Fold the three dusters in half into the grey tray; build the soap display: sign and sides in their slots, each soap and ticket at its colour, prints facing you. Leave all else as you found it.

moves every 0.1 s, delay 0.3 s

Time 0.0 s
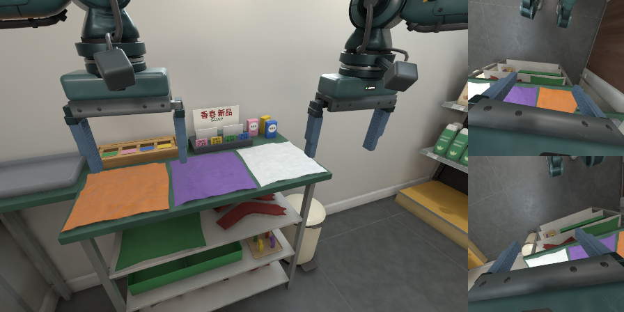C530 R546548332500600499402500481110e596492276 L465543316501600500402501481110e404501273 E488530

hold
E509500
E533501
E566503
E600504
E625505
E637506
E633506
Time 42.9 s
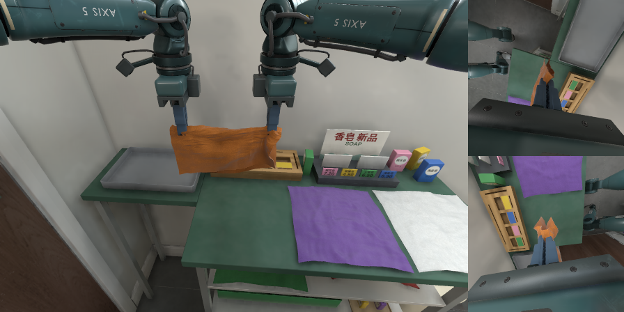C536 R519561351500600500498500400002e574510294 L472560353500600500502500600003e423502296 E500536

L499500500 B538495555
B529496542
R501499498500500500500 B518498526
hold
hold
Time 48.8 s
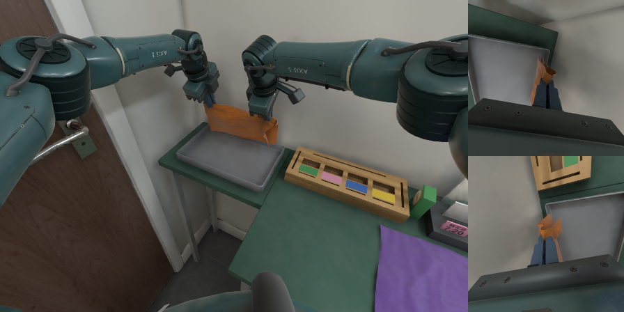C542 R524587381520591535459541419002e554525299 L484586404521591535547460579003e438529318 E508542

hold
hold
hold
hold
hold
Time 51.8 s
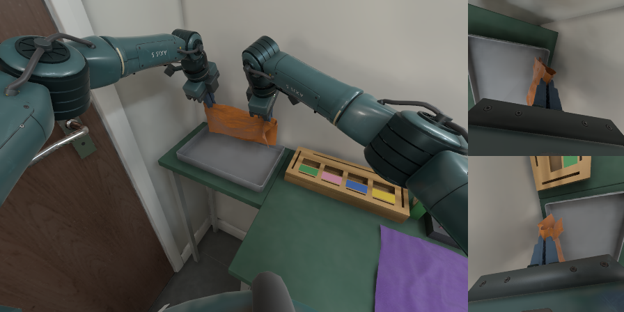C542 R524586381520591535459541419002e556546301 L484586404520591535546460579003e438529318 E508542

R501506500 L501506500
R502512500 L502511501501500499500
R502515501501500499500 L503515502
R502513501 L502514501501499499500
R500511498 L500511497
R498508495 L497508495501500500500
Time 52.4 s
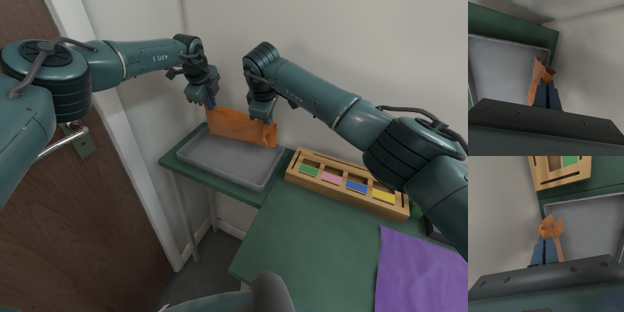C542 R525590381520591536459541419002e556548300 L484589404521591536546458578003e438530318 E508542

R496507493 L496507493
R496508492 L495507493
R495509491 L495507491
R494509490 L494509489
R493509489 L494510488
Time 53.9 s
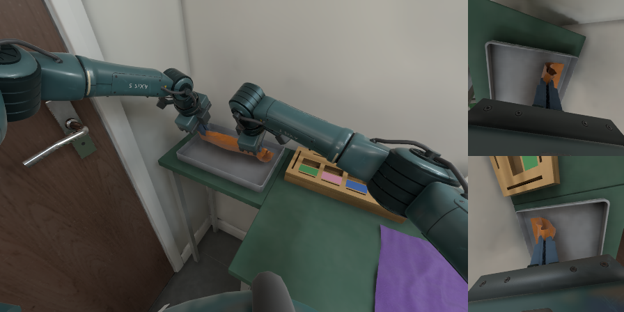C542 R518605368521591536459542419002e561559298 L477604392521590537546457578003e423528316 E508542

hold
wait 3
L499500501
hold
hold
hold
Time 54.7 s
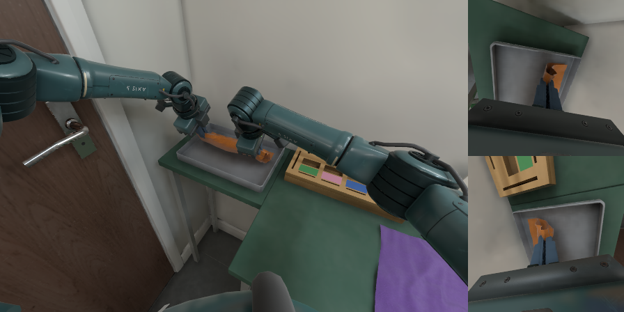C542 R517606367521591536459542419002e562560298 L477605391521591537546458578003e421528316 E508542

R498504497 L498504496
R496508493 L496508492e491504498
R495510491501500500500 L495509491e488506497
R495509492 L496509491e489506497
R495509492 L496509491e491503497
R495510491 L496510490e493502498
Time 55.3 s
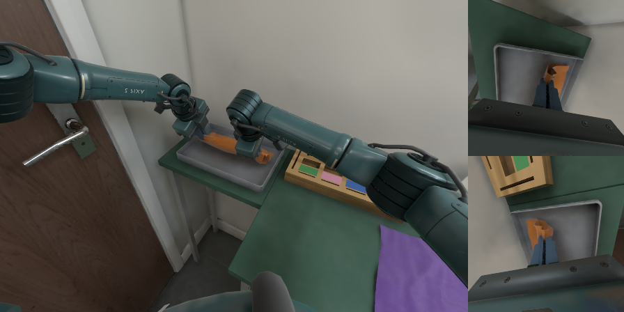C542 R516607366521591536459542419002e562562297 L476606389521591537546458578003e420528315 E508542

R495510491e498512496 L495510491e493501498
R495511491e497515495 L495511490499501500500e491505497
R494511491e496516494 L495511491e490509496
R495510492e496515494 L495510491e491508496
R497506495 L497506494
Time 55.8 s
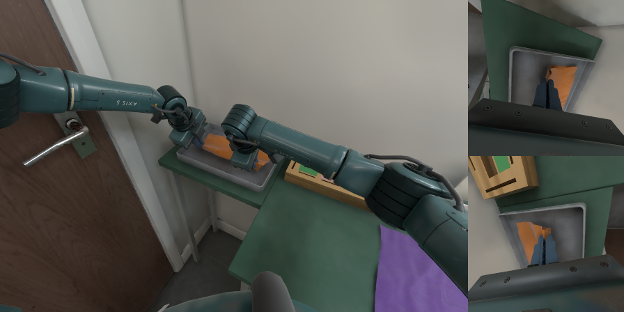C542 R513613361521591537459542419002e561568295 L473612384521591537546457578003e414531314 E508542

hold
hold
R500499499500500500510 L500499501500500500507
R500498499500500500515 L500498501500500500515
L501497500
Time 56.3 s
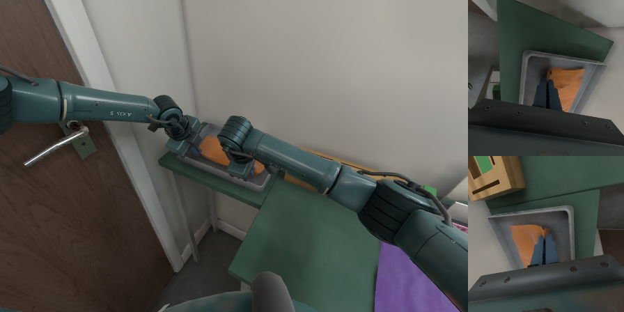C542 R512616358521590537459543419002e560572294 L471615381521591536546458578003e412533313 E508542

R500498500500501500514 L501498500500499500514
R500498500 L500498500
R500498499499500500500
L500499500
R500499500
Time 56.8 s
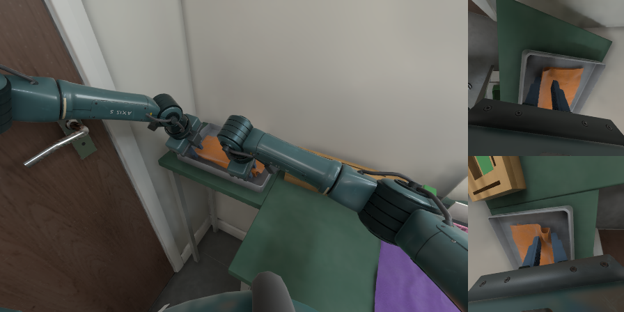C542 R512616358521591537458542420026e561572294 L471614381521591536546458578026e412533313 E508542

L500499500
R499498500 L500498500
R499493500 L500494500
R499488499500500500503 L500489499500500500503
R499486499 L499486499
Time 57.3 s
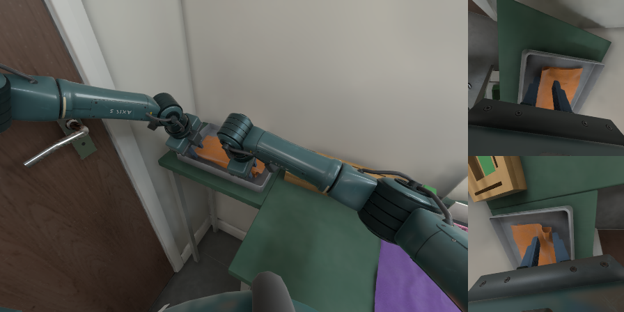C542 R512615357521591536458542419026e560571294 L471614381521591536545458579026e412532313 E508542

R500485499500500500509 L500484500500500500510
R503479504498500501500 L502478504498500501500
R506472509496500502508 L505472509496500502508
R506468511494500503500 L506468512495500503500
R506468511494500503508 L507468512494500503508
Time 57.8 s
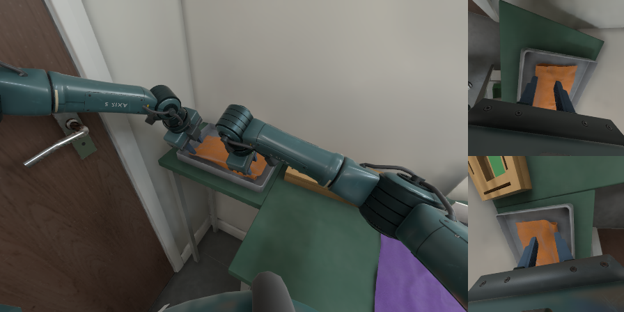C542 R511609357521591536459542419037e561569295 L471608381521591536545458579037e410530312 E508542

R506468511494500503500 L507468511494500503500
R506468511494500503508 L506467511494500503508
R506468511494500503500 L506468512495500504500
R506470510495500503500 L506470511495500503500
R504481506 L504481507497500502500
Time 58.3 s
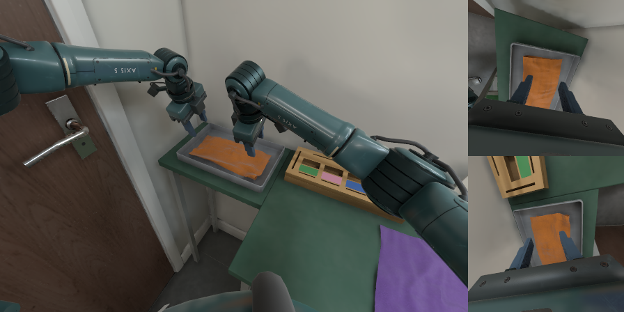C542 R515593363516595527457532416053e559558298 L474592386517595528547468582052e418525314 E508542

hold
R500500500500500500500
hold
hold
hold
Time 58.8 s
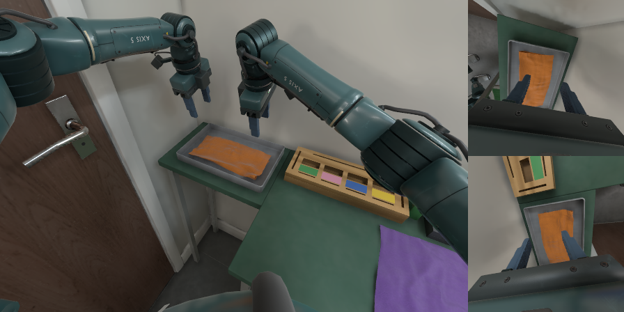C542 R517581366513597521456524414061e556549300 L477580390512597521549476584060e429523316 E508542

B499499499
B496495495
B491490490
B486485485
B482480481
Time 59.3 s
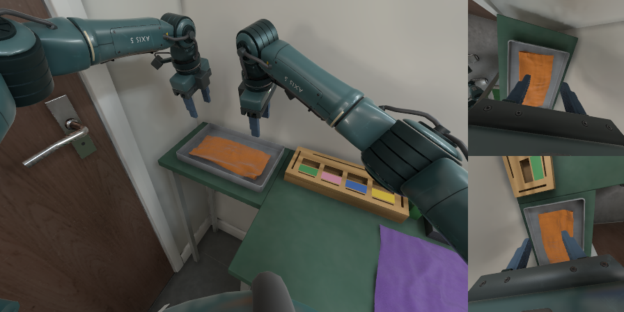C542 R517581366513597521456524414061e556549300 L477580390512597521549475584060e428523316 E508542

B479476477
B475472473
B472469469
B470466467
B469465466
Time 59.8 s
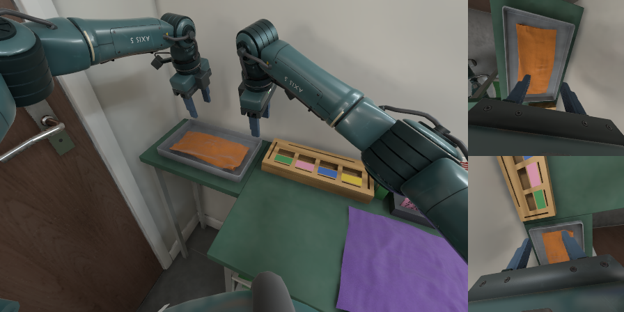C542 R517581366513597521456524414061e554549302 L477580390512597521549475584060e426523317 E508542

B468464465
B467464464
B467464464
B469466466
B471468468
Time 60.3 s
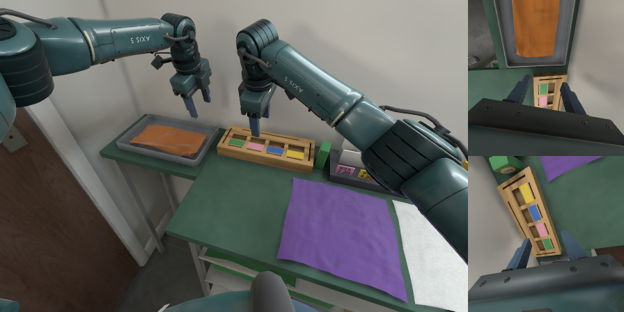C542 R517581366513597521456524414061e554549303 L477580390512597521549475584060e426523317 E508542

B473470471
B476473474
B480478478
R499500501 B485482482
B489487487
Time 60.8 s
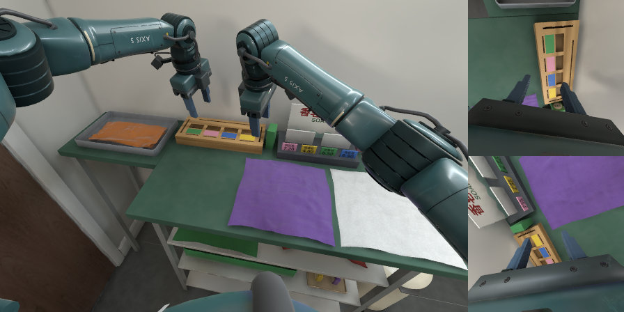C542 R517581366512597521456524414061e556549300 L477580391512597521549475584060e428523316 E508542

B493492492
hold
hold
hold
hold
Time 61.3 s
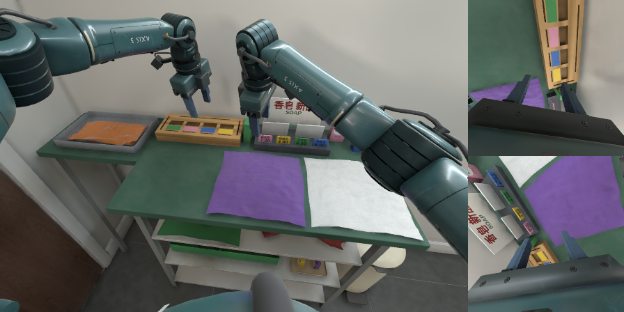C542 R517581367512597521456524414061e556549301 L477580391512597521549475584060e428523316 E508542

hold
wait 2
E493500
E478500
E465500
E468500
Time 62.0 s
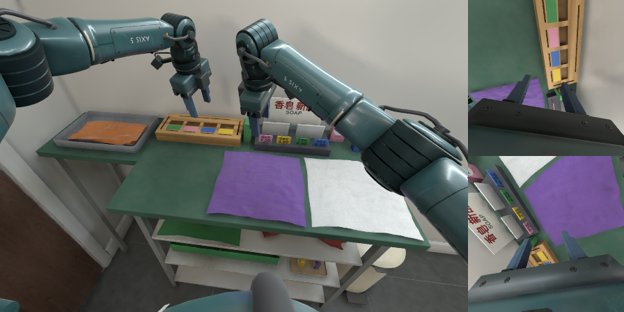C542 R517581366513597521456524414061e556549300 L477580390512597521549475584060e428523316 E508542

hold
hold
hold
hold
hold
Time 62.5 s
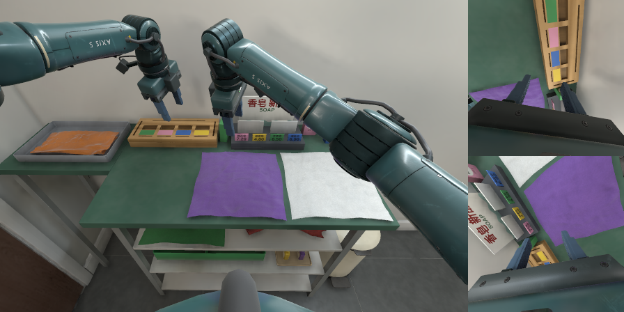C542 R499581368510597522467524409061e546549307 L456580387510597523538475589060e418523307 E501542

hold
R509507495498497500500 L506507489498497500500
R517514490495494501497 L512514479496493501500
R521518487494493502500 L515516474495492501500
R521517487494493501500 L515516474494492501497
R521517487495493501500 L514517474494492501500
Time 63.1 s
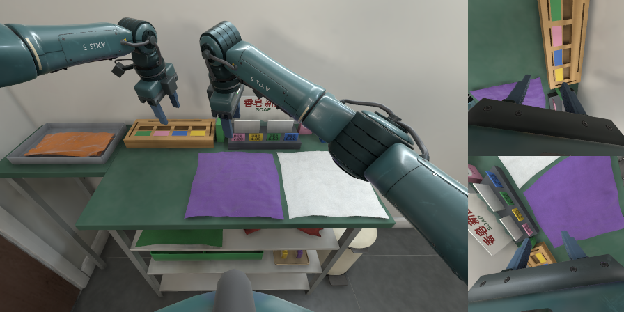C542 R501584366508598520472521406057e550552308 L457583382508598520533478592060e416522305 E500542

R520517488495493501500 L515517474494492501500
R521517488494493501500 L515517474494492501500
R521516487494493501500 L515517474494491501500
R521516487494494501500e524508494 L515516474494491501500
R521517488494493501497e525504494 L515516474495492501500
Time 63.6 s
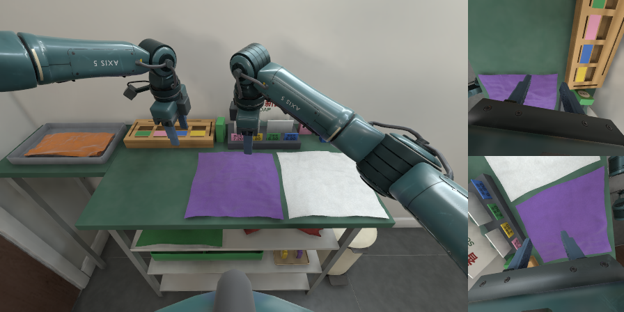C542 R512593359504599511484511402058e563560306 L464592368503599511519489598057e415521305 E500542

R521517488494493501500e526500494 L515517474495492501497
R519515488495494501500e524499494 L514516476495493501500
R512509493497496501500e515499496 L509509485496496500500
hold
hold
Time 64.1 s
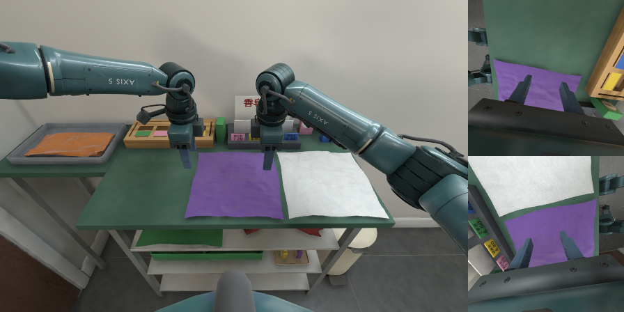C542 R522601352501600502495502400055e574563303 L471600355500600502505498600054e417522306 E500542

R500500500
L500500500
hold
hold
R501507500 L502507500
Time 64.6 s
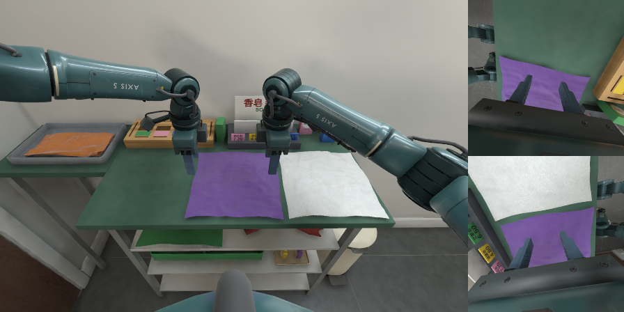C542 R524603351500600500498500400055e578563302 L473601352500600500503500600054e418522306 E500542

R502515500 L504515501
R503519500 L505518501
R504518500500500500497 L504518501500499500497
R504517501 L504517501
R504518500500500500497 L504518501
R503518500 L505518501
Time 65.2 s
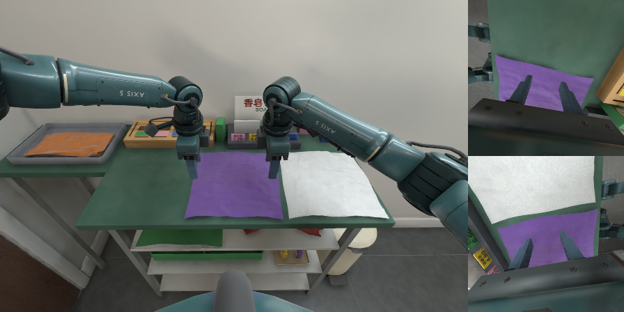C542 R524608351500600500498500400055e578565301 L474606353500600500503500600054e420525307 E500542

R502517500 L504517501
R501512500 L503512501
R501507500 L501507500
R500504500 L500504500
R500504500 L500504500
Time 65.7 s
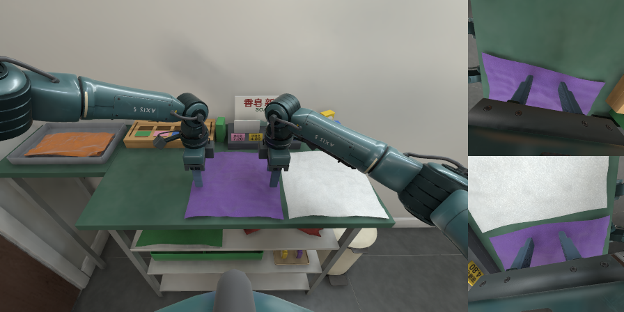C542 R526617351500600500498500400050e579569299 L476616353500600500502500600051e423531309 E500542

L500503500
hold
hold
R500500500
R500501500 L500501500
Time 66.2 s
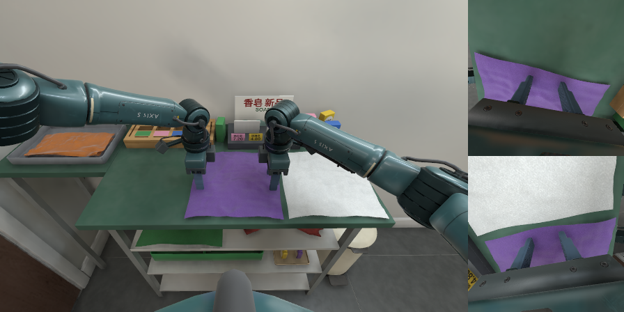C542 R526620351500600500498500400050e579570298 L476619353500600500502500600051e424532309 E500542

R500503500 L500503500
R500504500 L500504500
R500504500 L500504500
R500504500 L500504500500500500497
hold
hold
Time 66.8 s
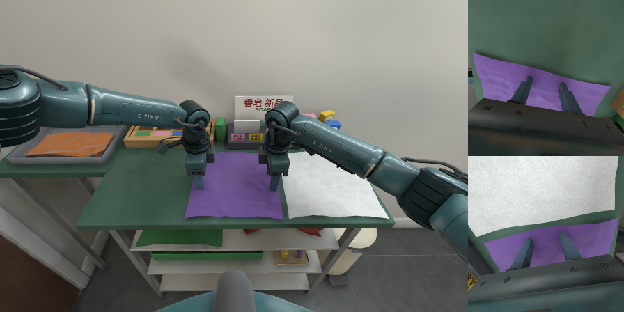C542 R526620351500600500498500400050e579570298 L476619353500600500502500600051e424533310 E500542

hold
hold
R500504500500500500497 L500504500500500500497
hold
hold
R500503501 L500503500
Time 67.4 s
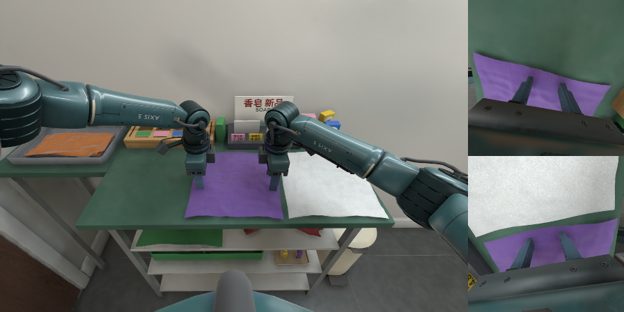C542 R526620351500600500498500400050e579570299 L476619353500600500502500600047e424533310 E500542

R500503501500500500496 L500503500500500500497
L500504500
R500504501501500500495 L500504500500500500495
hold
R500503501500500500496 L499504501500500500496
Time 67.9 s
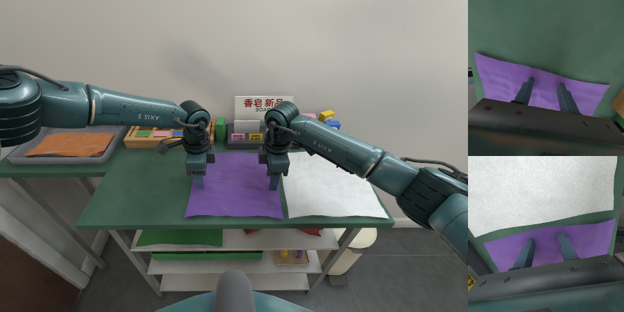C542 R526620351500600499498499400045e579570299 L476619353500600500502500600045e424533310 E500542

hold
R500504502500500500496 L499504501500500500496
hold
R500504501501500500496 L500504500500500500495
R500503501
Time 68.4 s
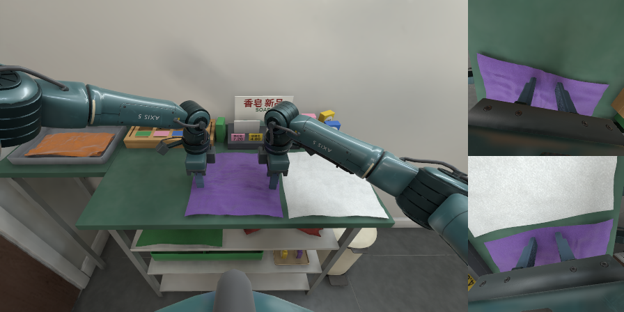C542 R526621351500600499498499400034e579570299 L476619353500600500502500600035e424533310 E500542

R501503501500500500496 L499504500500500500496
R501504501
R500504501500501500496 L499504501500500500496
hold
R501504501500500500495 L499504501500500500496
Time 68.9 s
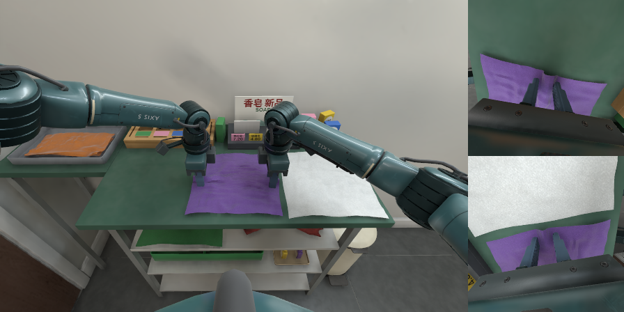C542 R526621351500600499498499400028e579570299 L477619353500600500502500600028e424533310 E500542

hold
R501504501501500500496 L500504501500500500495
hold
R501504501500500499496 L499504500499500500496
hold
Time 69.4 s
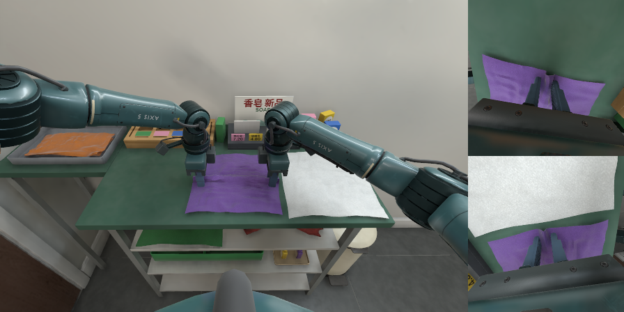C542 R526621351500600500498500400018e579570299 L476619353500600500502500600017e424533310 E500542

R500504501500500500495 L499504500500500500496
hold
R501504500500500500497 L500504500500500501497
hold
R501504500500500500497 L499504500499500500497
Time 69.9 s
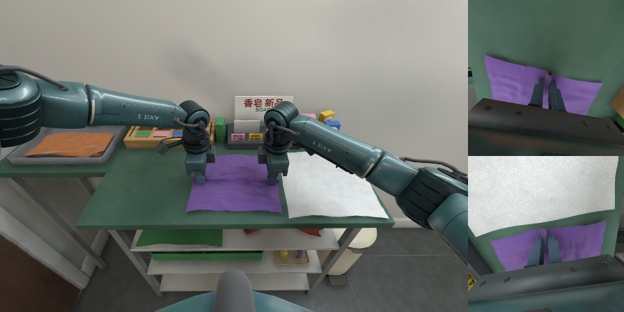C542 R526620351500600500498500400010e579570299 L476619353500600500502500600011e424533310 E500542

hold
hold
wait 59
R501500500499500499500 L499500498
R501496500 L499496498
R500492500 L500492499
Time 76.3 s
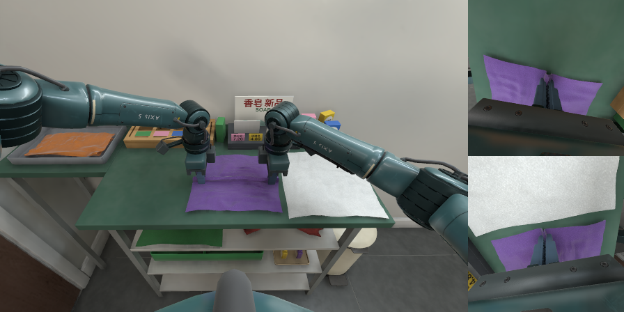C542 R526620351500600501498501400003e579570298 L476619354500600500502500600003e424533310 E500542

R500489500 L500489499500501500500
R500489500 L500489500
R500488500 L500489500
R500484500 L500485500501500500500
R500479500501500500500 L500479500
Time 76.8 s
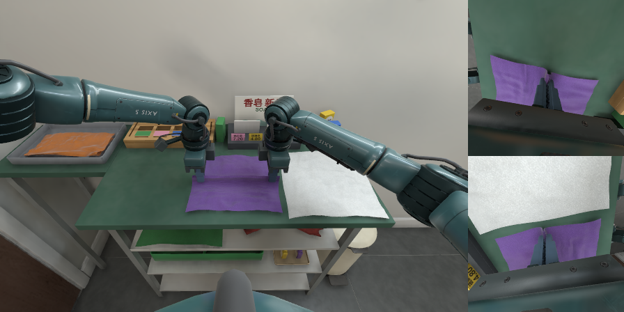C542 R526617351500600500498500400003e579569299 L476616353500600500503500600003e423531309 E500542

R500477500502500500500 L499476501502500500500
R500477500502500500500 L499477500502500500500
R500477500502500500500 L500477500502500500500
R500477501 L500477500502500501500
R500477500502500499500 L500477500
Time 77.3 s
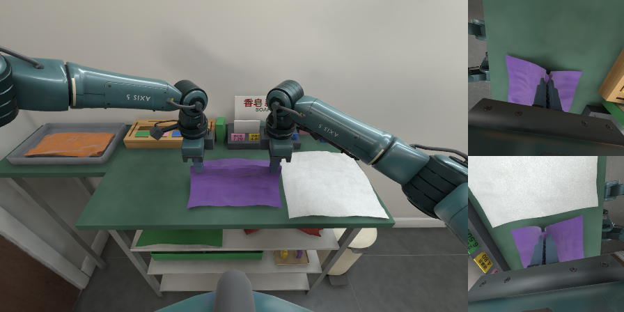C542 R526607351500600502498502400003e580565300 L476606353500600502503498600003e421526308 E500542

R500477500e503485503 L500477501502500500500
R500477500502500500500e505481503 L500477501
R500476501502500500500e505477503 L500476501502500500500
R500475503504500500500e506476502 L500475503504500500500
R500474505507500500500e506480501 L500474504507500500500
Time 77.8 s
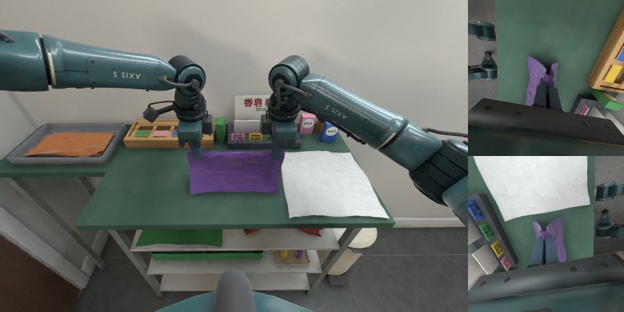C542 R526593351501600505498505400003e581557302 L476592353500600506503494600003e419518305 E500542

R500473506508500500500 L500473506508500500500
R500472506508500500500 L500473506508500500500
R500472506508500500500 L500473506508500500500
R501475506507500500500 L500475506507500500500
R501484504505500500500 L500484504504500500500
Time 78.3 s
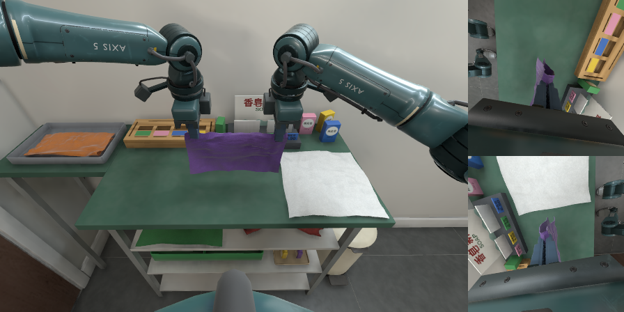C542 R526581353501599515498515401003e583548303 L476580355500599516503484599003e417511302 E500542

hold
L500500500
hold
hold
hold
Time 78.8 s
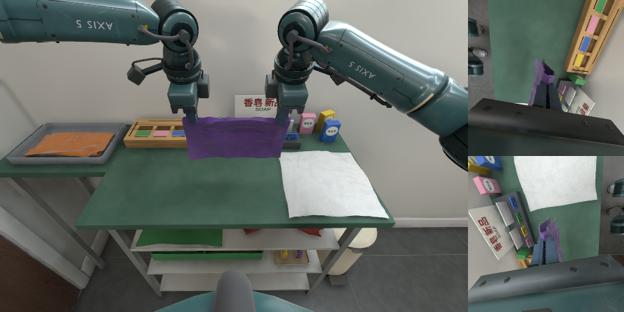C542 R526572355501597524498524403003e584543303 L476571357500597524503476597003e416507300 E500542

hold
hold
hold
hold
hold
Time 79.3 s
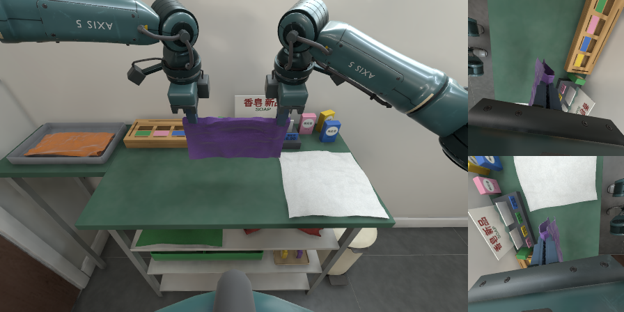C542 R526572355501597524498524403003e584544303 L476571357500597524503476597003e416507300 E500542

hold
hold
B504504505
B512510514
B521519525
B528526534
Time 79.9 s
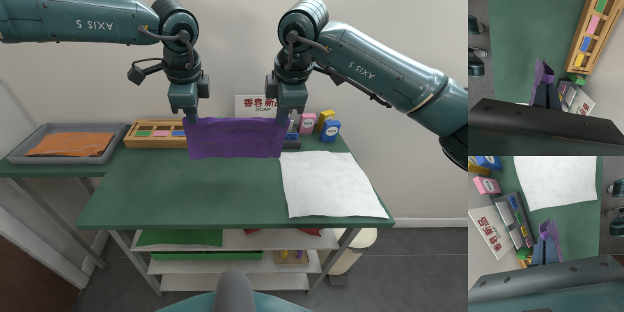C542 R526572355501597524498524403003e583544303 L476571357500597524503476597003e415507300 E500542

B533531541
B535533544
B534532543
B530529538
B524523531
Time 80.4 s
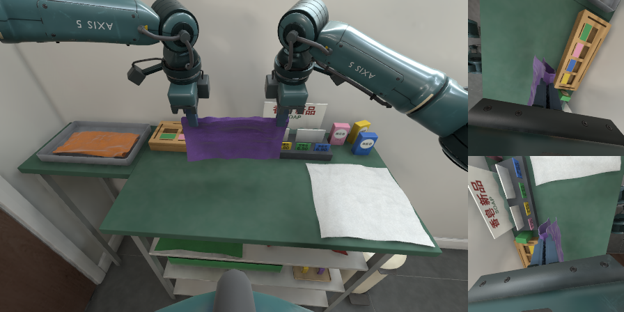C542 R526572355501597524498524403003e581544306 L476571357500597524503476597003e413507300 E500542

B516515521
R501499499 B507506509
B501501502
B500500500
B501501502
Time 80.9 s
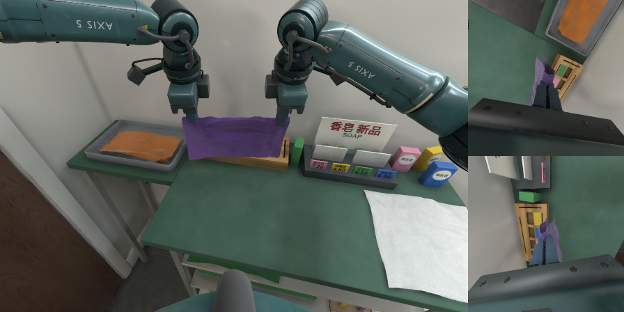C542 R527572355502597524498524403003e584543302 L476571357501597523503477597003e417507299 E500542

B503502503
B504503504
B504503504
B504504505
B505505506
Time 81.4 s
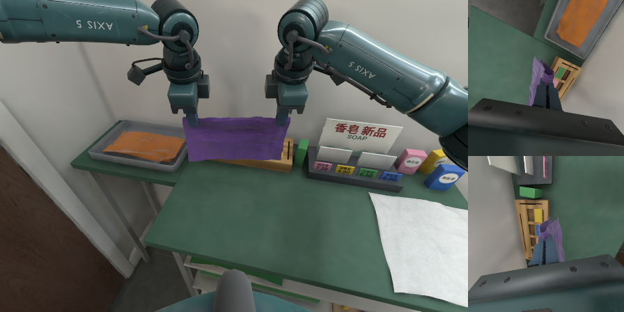C542 R526572355501597524498524403003e584544303 L476571357500597523503477597003e416507300 E500542

B506505507
B507505508
B507506508
B507506508
B507506509
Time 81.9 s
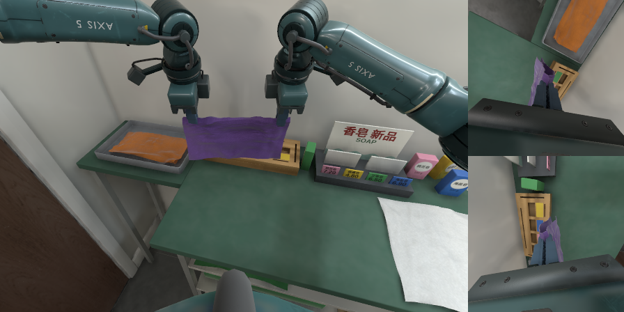C542 R526572355501597524498524403003e584544303 L476571357500597524503476597003e416507300 E500542

B507507509
B508507510
B508507510
B508507510
B508507510
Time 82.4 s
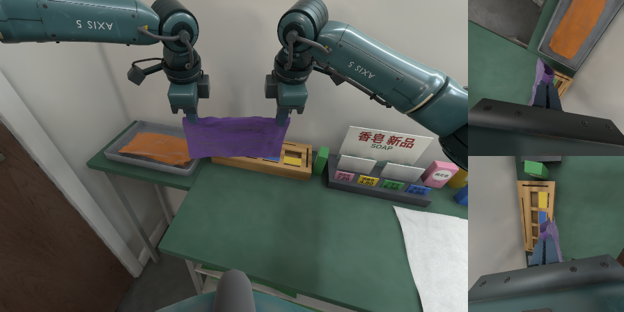C542 R526572355501597524498524403003e584543303 L476571357500597524503476597003e416507300 E500542

B508507510
B508507510
B508507510
B508507509
B508507509
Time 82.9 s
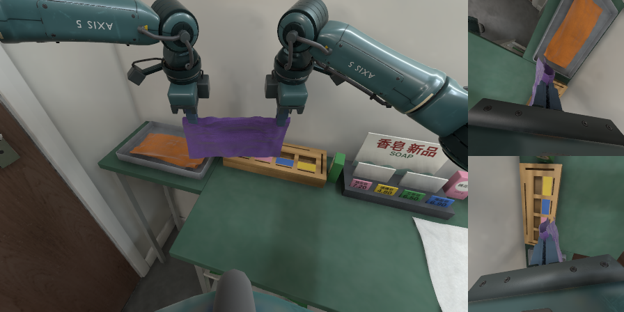C542 R526572355501597524498524403003e584543303 L476571357500597524503476597003e416507300 E500542

B507507509
B507506509
B507506508
B506505507
B505505507
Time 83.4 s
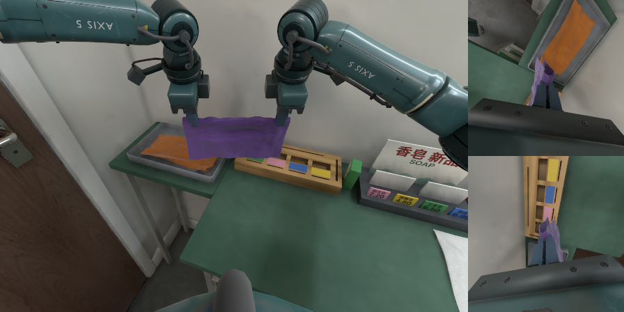C542 R526572355501597524498524403003e583543303 L476571357500597523503477597003e416507300 E500542

B505504506
B505504505
B504503504
B503503504
B502502503
